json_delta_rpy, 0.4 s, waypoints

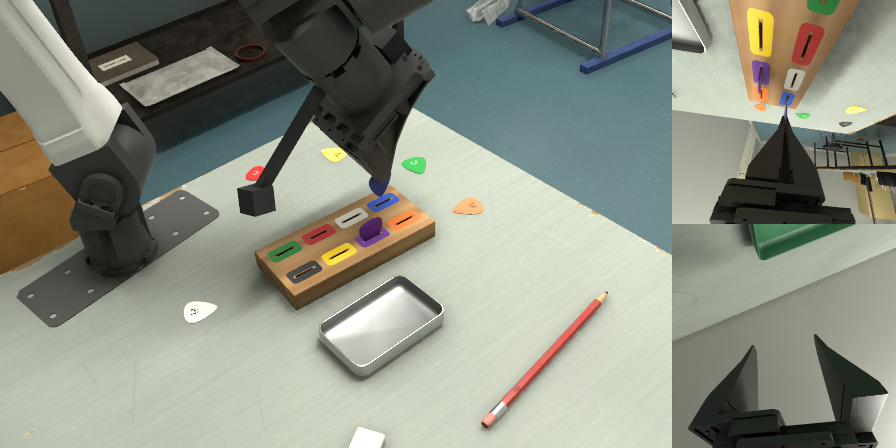R 349 -294 113, 94 11 -33, -4 98 21, 75. L 228 492 57, 12 53 -84, -97 23 0, 0. Camera 613 72 490, -55 52 -65, 73 68 -8

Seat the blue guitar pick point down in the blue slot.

{"left": {"position": {"x": 0.0, "y": 0.0, "z": -4.0}, "rotation": {"roll": 0.0, "pitch": -0.1, "yaw": -0.5}}}
